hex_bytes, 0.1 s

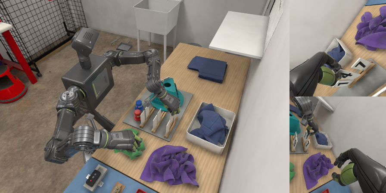R -83 700 419, 25 97 7, 93 -26 28, 21, tips 15 29 124, 23 65 125, 6 65 125, -10 40 66, -22 40 59. L 129 852 727, 15 96 22, -83 0 56, 0, tips 15 -40 123, 24 -51 125, 7 -52 124, -10 -40 63, -21 -39 57. Base. Camera 1020, -3 70 71, 100 4 0

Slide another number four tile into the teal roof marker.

800800800800800800C8E8008008008008008008008008008008008008008008007A380C6EF8547DC99DFF38008008008008008008008008008008008008007FF7F1800800800
